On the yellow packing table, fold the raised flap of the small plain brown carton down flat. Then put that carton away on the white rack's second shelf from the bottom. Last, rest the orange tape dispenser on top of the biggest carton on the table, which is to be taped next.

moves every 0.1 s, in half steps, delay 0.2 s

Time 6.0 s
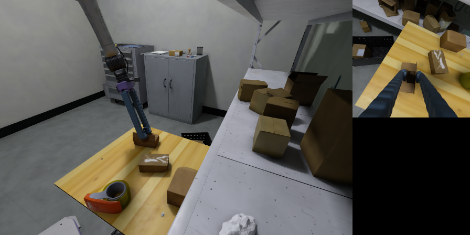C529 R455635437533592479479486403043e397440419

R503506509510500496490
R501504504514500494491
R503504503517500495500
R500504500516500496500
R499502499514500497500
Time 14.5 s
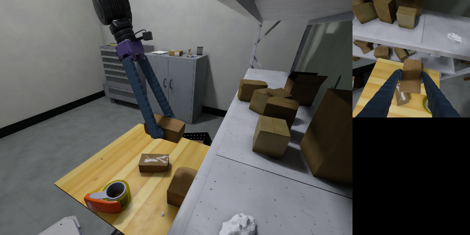C529 R491581371537591482461498408082e424382373

R535458430499506496500
R525468445499506496500
R517478461
R509488480499502499500
R501494496499502499500
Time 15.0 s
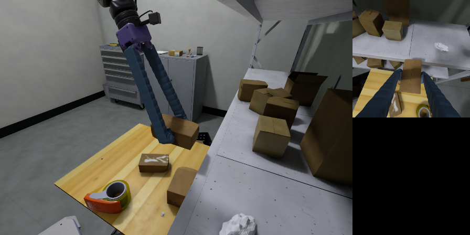C529 R500571351539590481456500410082e427373356

hold
hold
R510500493
R526502483
R550504474
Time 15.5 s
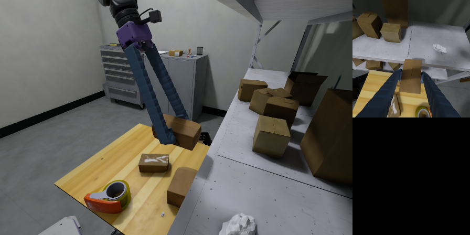C529 R501570350539590480455500411082e427373355

R570506465
R581508460500502500500
R587506454
R590506454
R590508454
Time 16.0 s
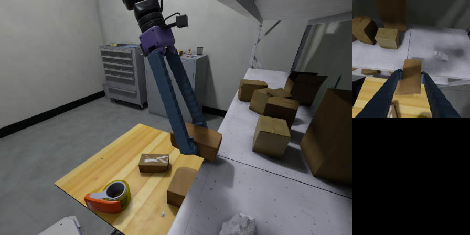C529 R518573342537591480454499411082e435378348

R587508457500498494500
R581510460
R561516468
R538522482500498497500
R520520492
